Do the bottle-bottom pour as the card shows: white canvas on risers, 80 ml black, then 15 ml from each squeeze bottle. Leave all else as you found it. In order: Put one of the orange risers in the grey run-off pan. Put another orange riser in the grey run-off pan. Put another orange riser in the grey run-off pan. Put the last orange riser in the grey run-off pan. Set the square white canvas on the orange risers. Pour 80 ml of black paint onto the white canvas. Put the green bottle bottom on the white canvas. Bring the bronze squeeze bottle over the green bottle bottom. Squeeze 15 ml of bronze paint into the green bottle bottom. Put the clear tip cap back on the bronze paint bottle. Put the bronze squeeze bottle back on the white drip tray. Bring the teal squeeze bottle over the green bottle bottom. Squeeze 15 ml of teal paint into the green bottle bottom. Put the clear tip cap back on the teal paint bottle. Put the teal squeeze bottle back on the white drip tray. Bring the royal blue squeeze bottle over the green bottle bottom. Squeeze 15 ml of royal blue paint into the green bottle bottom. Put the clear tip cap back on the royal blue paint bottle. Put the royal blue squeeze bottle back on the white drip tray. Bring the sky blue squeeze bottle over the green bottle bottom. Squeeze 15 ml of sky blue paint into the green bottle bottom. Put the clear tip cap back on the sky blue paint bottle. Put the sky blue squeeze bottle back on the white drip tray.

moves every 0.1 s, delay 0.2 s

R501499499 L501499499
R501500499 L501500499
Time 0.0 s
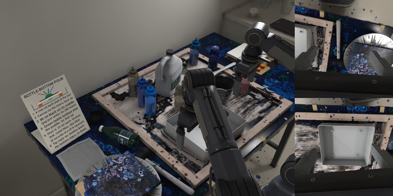C540 R594682479500600500432500426110e656654444 L535683413500600500432500427110e551652342

hold
Re501495499 Le500496498
Re502492498 Le500492497
Re503490498 L500500499e500490496
R500500499e503490498 Le500490496
Re504488497 Le500488496
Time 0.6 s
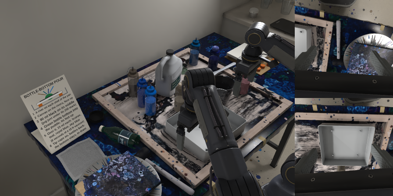C540 R594682479500600500432500427110e657652443 L535683413500600500432500427110e551650341

Re504485497 Le500486495
Re504484496 Le500484495
Re504482496 Le500483495
Re504481497 Le500481496
Re504480497 Le501480496
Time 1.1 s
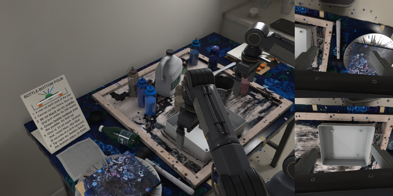C540 R594682479500600500432500426110e659644441 L535683413500600500432500427110e551642339

R501500499e503480497 Le500480496
Re503479497 Le500479496
Re503479498 Le500479497
Re502478498 Le500479498
Re501479499 Le500479499
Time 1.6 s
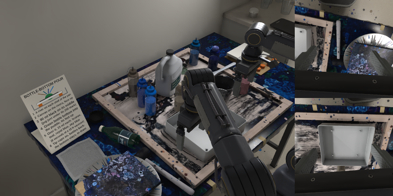C540 R594683479500600500432500426110e661632440 L535683413500600500432500427110e551631337

Re501479499 Le500480499
Re501480499 Le499480500
Re500480500 Le499480500
Re500479500 Le499480501
Re499480501 Le499480502
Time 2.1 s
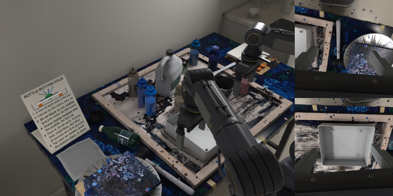C540 R594683479500600500432500426110e661621440 L535683413500600500432500427110e550620337

Re499479501 Le499479502
Re498479502 Le499479503
Re498479502 Le499479503
R501499499e498480503 Le498480503
Re498484503 L501499499e498484503
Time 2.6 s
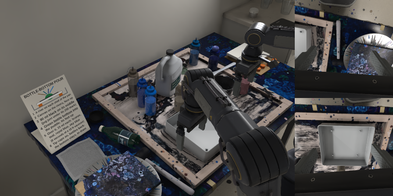C540 R594683479500600500432500426110e660610441 L535683413500600500432500427110e550608338

Re498487502 Le499487503
Re499490501 Le499490502
Re499492501 L501498499e499492502
R501498499 Le500494501
hold
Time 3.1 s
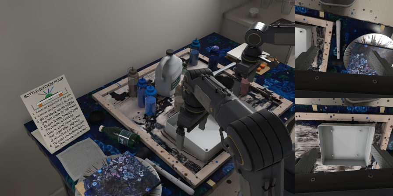C540 R594683479500600500432500426110e659603442 L535683413500600500432500427110e549602340

hold
hold
hold
R505515514500500500487 L510510517500500500490
R511532529500500500473 L520522535500500500481
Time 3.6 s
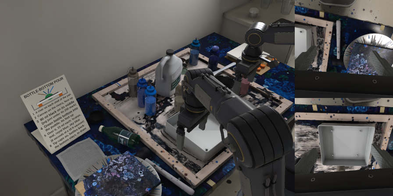C540 R594682479500600500432500426110e659602442 L535683413500600500432500427110e549601340

R513540537 L524527543
R514539536500499500460 L525527542500500500471
R513537534 L524526541501499500500
R513536534501500500460 L524526540501499500482
R513538535501500500471 L524527541
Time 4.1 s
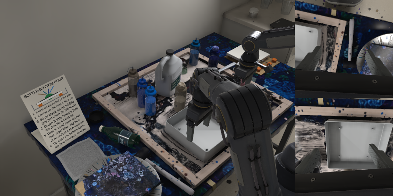C540 R600702497500600499433500426086e652605453 L547697434500600499433500426081e548604364

R513538535501499500472 L524527542501500500490
R513537534 L523526541
R512535532 L523526540501500500490
R507521519 L523526540
R502505505 L523525540501499500491
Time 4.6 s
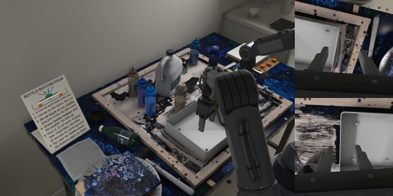C540 R607723516500600500433500425043e645614469 L559712457500600499433500426052e552614390

L523526540
L521524537
L513515522
hold
hold
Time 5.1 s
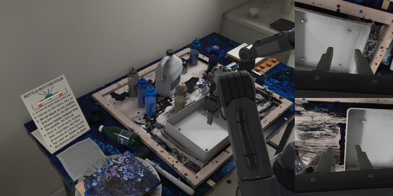C540 R607725518500600500433500425043e644615470 L571725477500600499434500425043e560629408

L499498498
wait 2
R500499498
R500498498 L500498498
R500498498
hold
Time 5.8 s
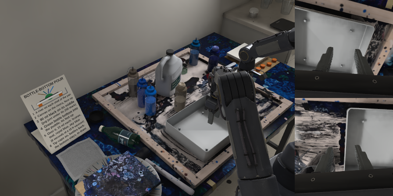C540 R607725518500600500433500425043e644615470 L570725477500600500434500425043e560629408

hold
B500498500
B501492499
B502483498
B502474497
B503465497
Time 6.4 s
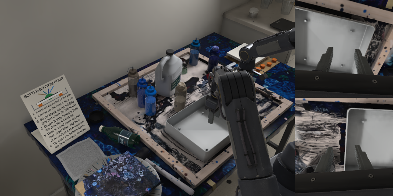C540 R608724519500600500433501425043e647615473 L572724478500600500433500425043e562629411

B503457496
B504452495
B505445495
B505439494
B505436493
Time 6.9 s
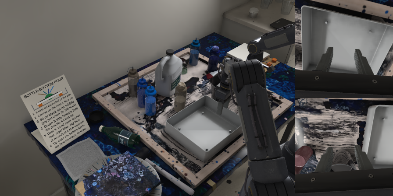C540 R627724539500600500432500427043e663615491 L589724499500600500432500427043e578629431

B505433493
B506430493
B506429493
B506430493
B505434494
